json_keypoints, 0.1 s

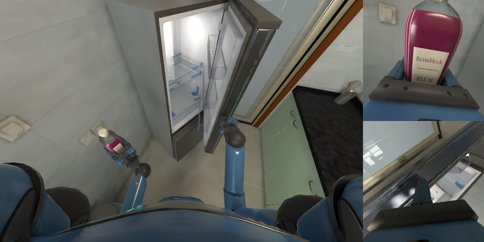R 545 -236 361, 88 -8 -47, -40 42 -82, 0. L 382 374 326, 57 81 11, 82 -58 -1, 73. Base. Head 2 53. Camera 91 1 915, 61 2 -79, 3 -100 0
{"right": {"points": [439.9, -226.1, 417.7, 549.3, -240.0, 369.3, 541.3, -231.7, 353.0]}, "left": {"points": [313.2, 276.8, 313.6, 420.2, 347.3, 326.1, 344.0, 401.1, 326.8]}, "base": [0.0, 0.0, 0.000], "head": [0.029, 0.920]}

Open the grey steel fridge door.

{"right": {"points": [439.4, -281.1, 419.1, 549.7, -291.7, 371.9, 541.7, -283.3, 355.6]}, "left": {"points": [313.6, 278.3, 313.6, 419.2, 349.8, 326.0, 345.8, 401.6, 326.7]}, "base": [0.0, 0.2, 0.000]}
